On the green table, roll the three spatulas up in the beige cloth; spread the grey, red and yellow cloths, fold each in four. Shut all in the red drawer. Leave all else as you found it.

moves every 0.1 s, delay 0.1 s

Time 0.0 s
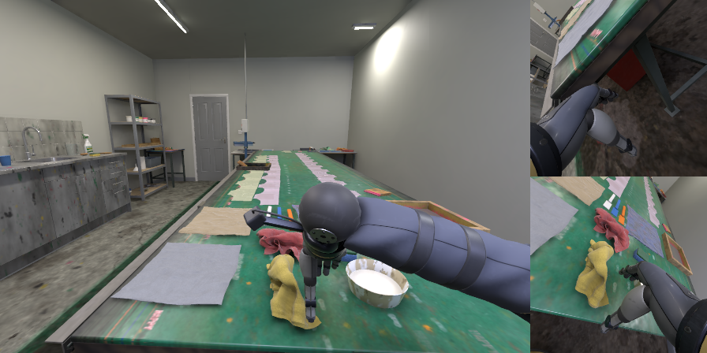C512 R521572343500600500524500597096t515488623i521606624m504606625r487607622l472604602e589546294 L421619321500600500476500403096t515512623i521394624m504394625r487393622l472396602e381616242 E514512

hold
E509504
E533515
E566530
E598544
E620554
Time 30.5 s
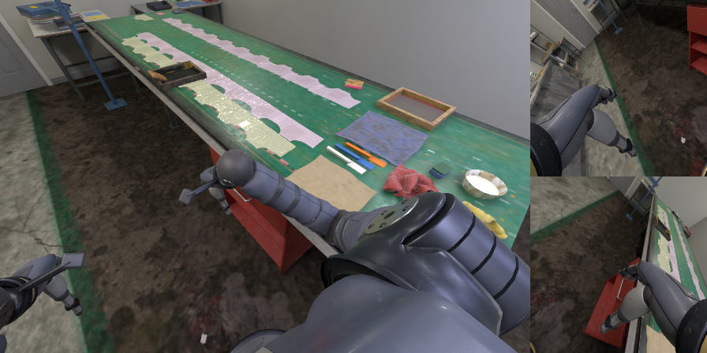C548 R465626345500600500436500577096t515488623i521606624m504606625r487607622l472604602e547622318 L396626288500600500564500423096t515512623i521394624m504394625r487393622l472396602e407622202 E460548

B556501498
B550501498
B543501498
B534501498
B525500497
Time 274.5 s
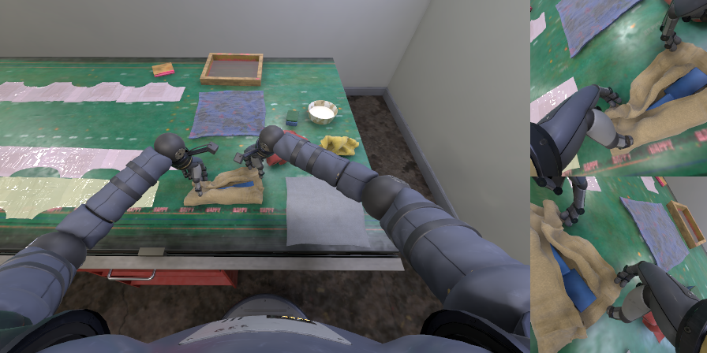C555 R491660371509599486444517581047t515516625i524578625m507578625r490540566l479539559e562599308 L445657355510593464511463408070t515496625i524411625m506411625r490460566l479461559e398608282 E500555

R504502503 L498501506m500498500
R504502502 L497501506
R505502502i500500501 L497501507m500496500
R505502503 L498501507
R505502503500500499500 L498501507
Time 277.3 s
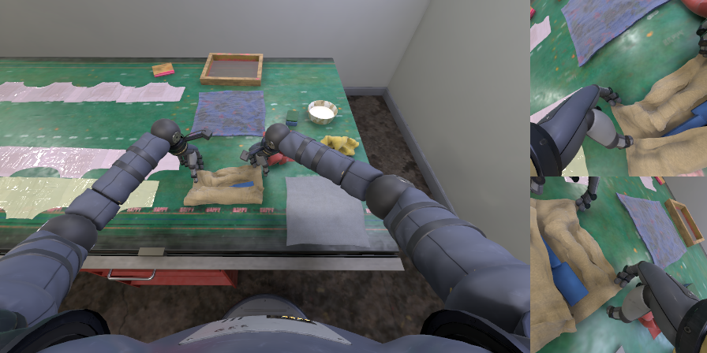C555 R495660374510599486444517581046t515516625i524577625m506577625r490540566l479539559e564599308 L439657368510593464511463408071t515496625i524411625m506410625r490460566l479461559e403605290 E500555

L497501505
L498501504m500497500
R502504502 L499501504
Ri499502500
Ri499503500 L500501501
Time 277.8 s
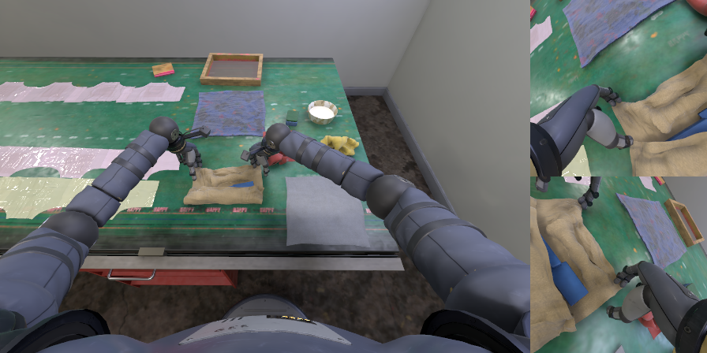C555 R495660374509599486444517581046t515516625i524576626m506577625r490540566l479539559e564599308 L437657370510593464511463408071t515496625i524411625m507409625r490460566l479461559e403604291 E500555

hold
Ri499504500 Lm499498500
R502501501500499499500i499505500m500502500 L500499501500502500500t500493500i500508500m500508500
R501496500500497500500 L501495501501505500500t500489500i500511500m500512500
R499491500501495500500 L502490500503509501500t500490500i500506500m500512500
R498486500502493500500i500500501 L502486499505513501500t500497500i500505500m500505500
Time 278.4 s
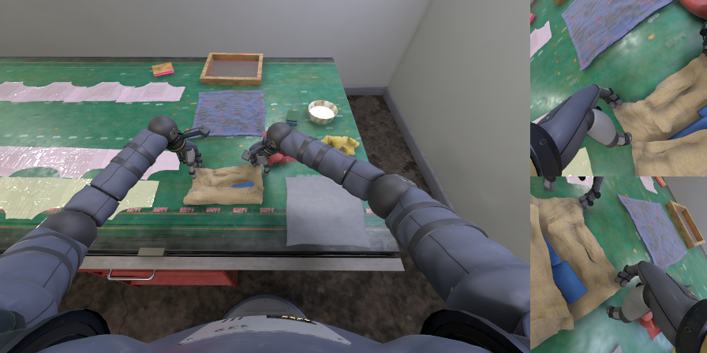C555 R496659373510599487441516579049t515516625i523580625m506579625r490540566l479539559e564598307 L437656370508593465506464407055t515488625i524419625m506418625r490460566l479461559e403604290 E500555

R497486499502492501500i500498500m500499500 L502487499506515501500t500498500m500503500
R497490499501492502500i500497500 L503492499505516501500
R497495500501492501500 L503496500505516500500t501491499i499505500m500505499r500499498l500500499
R497497501501491501500 L503498501505515500500t500499500i500501500m500501500r500499500l500501500
R497497500501491502500 L502499500505515500500i500499500m500499500r500500501
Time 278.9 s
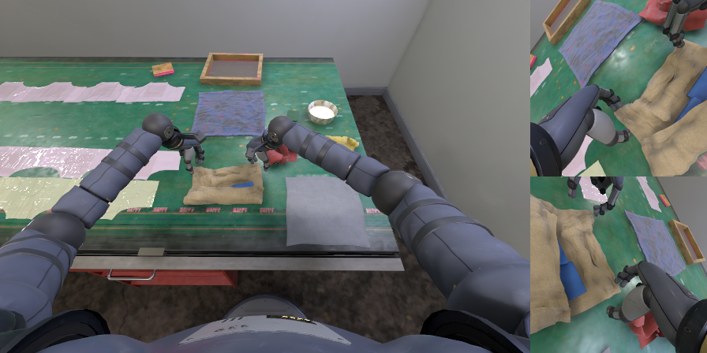C555 R494654374510599491429513570047t515516625i523578626m506578625r490540566l479539559e566596308 L438651370497597474479474406042t515482624i523425625m506424625r490460565l478461559e399602289 E500555

R497497500501491502500 L502499500504516499500
R497498500501491502500 L503499500504516499500
R496498501501491502500 L503498501504516499500
R497498501501491501500 L503499501504516498500
R497499501501491501500 L503499502504516498500
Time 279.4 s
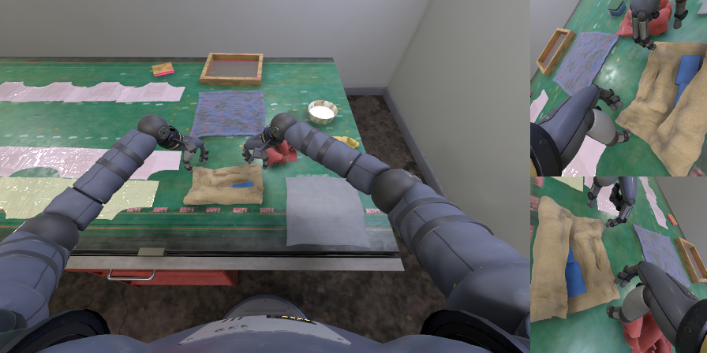C555 R492652374508600495418509556047t515516625i523578626m506578625r490540566l479539559e566596309 L440650371492598484450482415047t515484625i524423625m506422625r490460566l478461559e396602288 E500555

R497499501501491502500 L502500501504516498500
R498499501501491502500 L502499501504516498500
R498499501501491502500 L502500501503516497500
R497499501501491502500 L503500502502516497500
R496499501501491502500 L503500502502516498500
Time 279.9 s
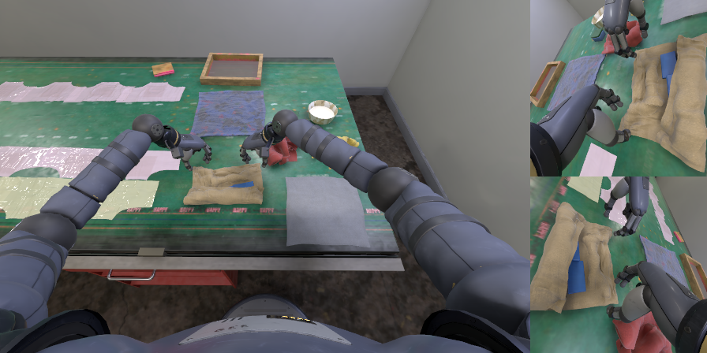C555 R491652375505600498409506541047t515516625i523578626m506578625r490540566l479539559e564595310 L441650372493599493426490434047t515484625i524423625m506422625r490460566l478461559e396601288 E500555

R497500502501491502500 L502500501502516498500
R498501502501491502500 L502501500502516497500
R498502501500491501500 L502502501502516497500
R497503501500491501500 L502503501501516497500
R497504501500491502500 L502505501501517497500
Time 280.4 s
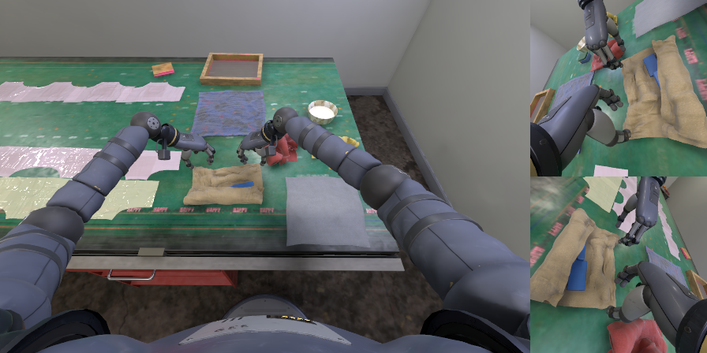C555 R489652376502600500403502524047t515516625i523578626m506578625r490540566l479539559e560594311 L442651373496600498409496459047t515484625i524423625m506422625r490460566l478461559e398600291 E500555

R497505501500491502500 L502506501501517498500
R497506501501491502500 L501507502501516498500
R497506501501491502500 L502508502500516498500
R497507502500492501500 L501508501500517498500
R497507502500492501500e480488505 L502507501500515498500
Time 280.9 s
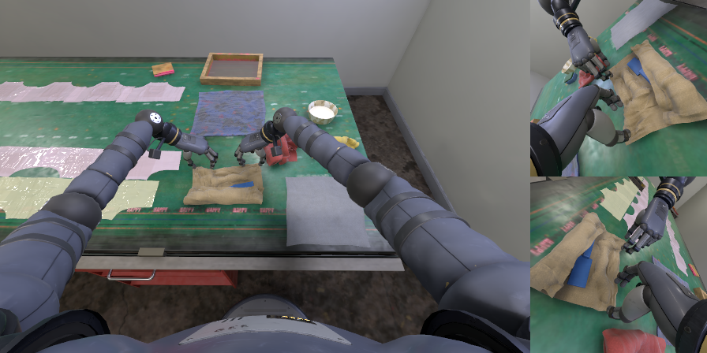C555 R487656377498600501400498507047t515516625i523578626m506578625r490540566l479539559e553593311 L444655374501600500400501490047t515484625i524423625m506422625r490460566l478461559e405598298 E500555

R498505501500493501500e483488505 L501506501500511499500
R499503501500496501500e488492503 L501504500500507499500
Re494497501 L500502499500503500500
hold
L500499500
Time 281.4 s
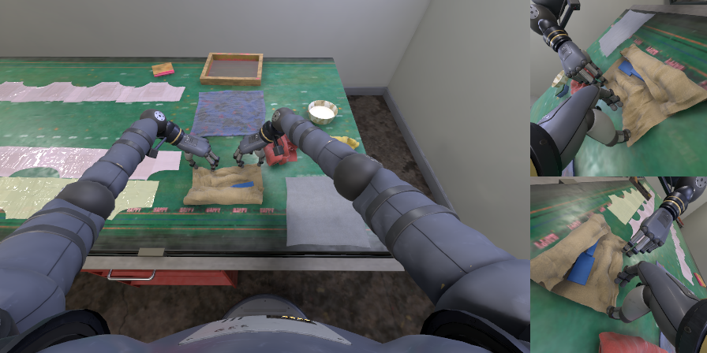C555 R486658377497600500400497499047t515516625i523578626m506578625r490540566l479539559e545589313 L444657374503600499400503505047t515484625i524423625m506422625r490460566l478461559e411596303 E500555

L500499500500500500500
R500501500 L500501500
R499504499 L499505499
R498506498 L498507498500500499500
R499506498 L498507498
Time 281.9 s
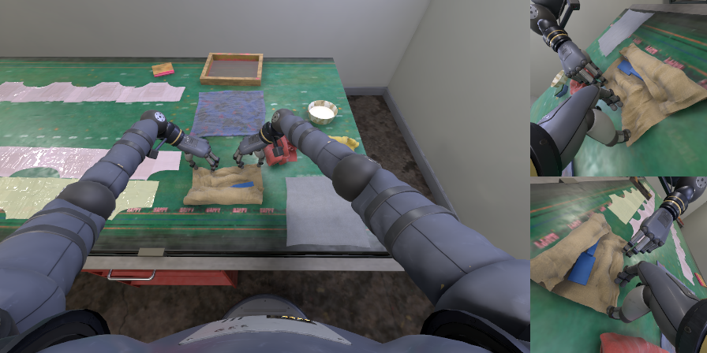C555 R485659377497600500400497499047t515516625i523578626m506578625r490540566l479539559e544589313 L444659374503600499400503506047t515484625i524423625m506422625r490460566l478461559e412596303 E500555

R499505498 L499505498
hold
hold
hold
R500500500 L499501500
R500501500 L499503500
